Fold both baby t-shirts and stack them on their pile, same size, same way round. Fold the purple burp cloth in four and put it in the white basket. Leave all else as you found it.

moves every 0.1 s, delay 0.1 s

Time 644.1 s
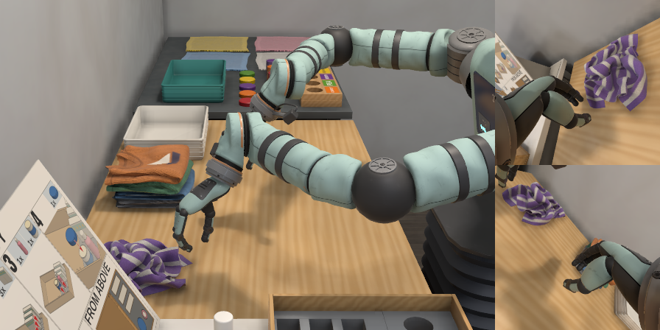C523 R495636563500600500400500496028t512519604i518560606m503560605e552590632 L476646503500600500576501564026t512480604i518442605m504441605e548602463

R504500506500502500500 L493509503500484501500
R503501506500502500500 L493509503500483501500
R503501505500502500500 L494508503499483501500
R503500505500502500500 L495509503499484501500
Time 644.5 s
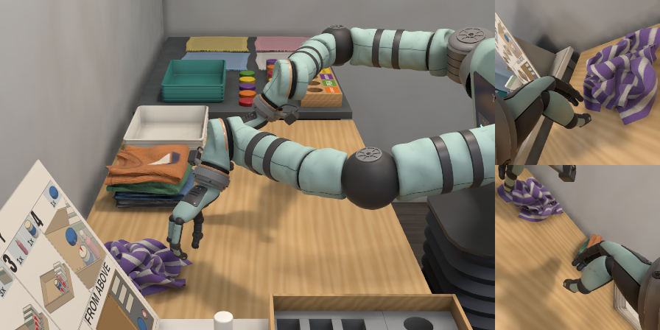C523 R496637566500600500400500499028t512519604i518560606m503560605e553590634 L472650504500600499558501582026t512480604i518442606m504441605e546603475

R503500503500502500500 L497509501500491501500
R502500501 L500509499
R501500499 L502510497
R501500498 L502509498500500500500
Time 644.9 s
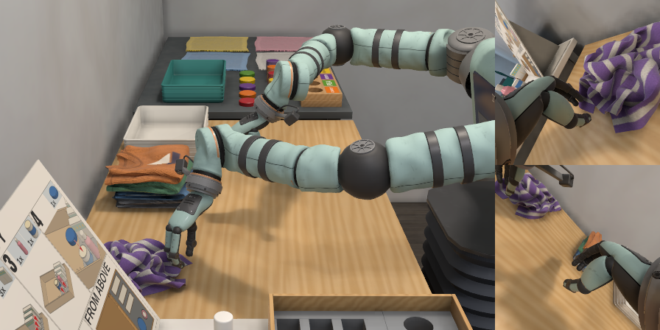C523 R496637567500600500400500501028t512519604i518560606m503560605e553590635 L470655505499600499548502588026t512480604i518442606m504441605e546604485

L502505499
hold
hold
hold
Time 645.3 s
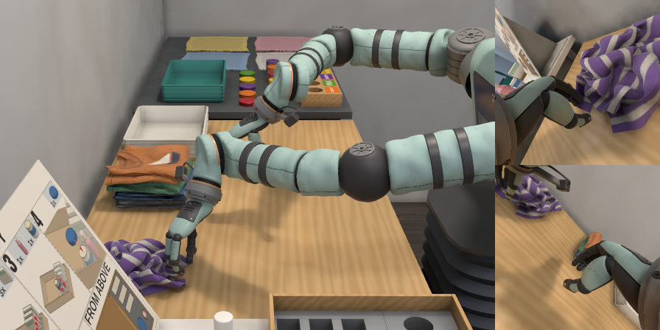C523 R496638567500600500400500501028t512519604i518560606m503560605e553590634 L470658504499600498548502588026t512480604i518442606m504441605e546605486

hold
hold
L502498499
hold
L503498499
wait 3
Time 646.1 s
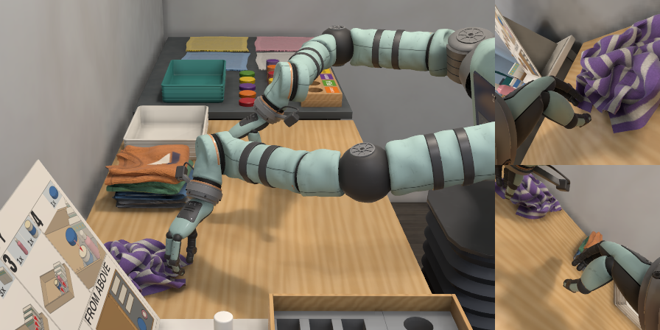C523 R496638567500600500400500501028t512519604i518560606m503560605e553590634 L470658504499600498548502588026t512480604i518442606m504441605e546605486

L502501498500497500500
L502505497500494500500
L502506497500493500500
L503506497500494501500
